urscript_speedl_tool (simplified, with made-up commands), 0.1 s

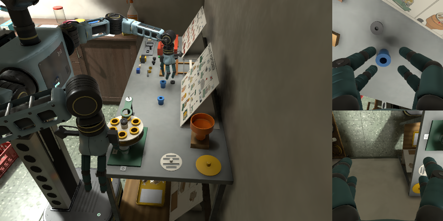R -162 484 360, 0 100 0, 6 0 100, 112, tips 19 -66 131, 19 66 131, -19 66 131, -19 -66 131. L 13 682 1152, -1 100 -1, 40 -1 -92, 36, tips 19 26 131, 19 -26 131, -19 -26 131, -19 26 131. Base. Camera 1631, 0 64 77, 100 0 0

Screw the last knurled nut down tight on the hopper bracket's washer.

right: speedl(in_tool([0.000, 0.000, 0.000, 0.00, 0.00, 0.00]), a=5)
right: rq_move(0)
right: set_thumb([0.000, 0.000, 0.000])
right: set_index([0.000, 0.000, 0.000])
right: set_middle([0.000, 0.000, 0.000])
right: set_ring([0.000, 0.000, 0.000])
left: speedl(in_tool([0.035, -0.023, 0.062, -0.01, -0.03, -0.21]), a=5)
left: rq_move(172)
left: set_thumb([0.000, 0.000, 0.000])
left: set_index([0.000, 0.000, 0.000])
left: set_middle([0.000, 0.000, 0.000])
left: set_ring([0.000, 0.000, 0.000])
set_base([0.000, 0.000, 0.00])
